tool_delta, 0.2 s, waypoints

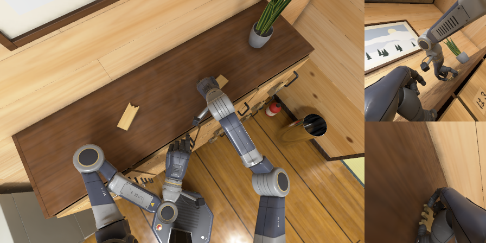R 124 758 357, 37 89 28, -60 0 80, 26, tips 16 19 106, 16 76 107, 6 45 63, -10 42 56, -22 42 51. L 18 715 131, 15 58 80, -15 81 -56, 38, tips 15 -10 124, 15 -83 125, 6 -43 74, -10 -40 66, -21 -40 59. Camera 2035, 1 96 29, 100 -1 0

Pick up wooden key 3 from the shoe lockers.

R500500500500500500498t500501500i500499500m500500500r500499501l500500500 L500500500500500500499t500500500i500500500m500500499r500500500l500500500
